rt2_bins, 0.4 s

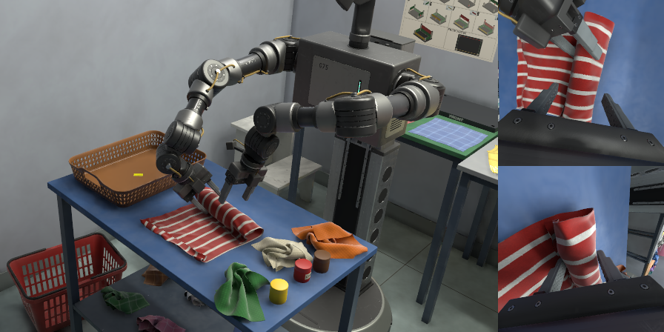R 550 -126 40, -54 34 -77, -79 11 60, 59. L 541 -40 92, 16 -28 -95, -97 14 -21, 82. Base. Camera 1591 918 947, -67 -58 -47, -68 73 7

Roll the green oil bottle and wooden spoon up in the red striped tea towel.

0 128 128 128 128 128 128 142 129 128 125 128 128 128 65 128 128 128
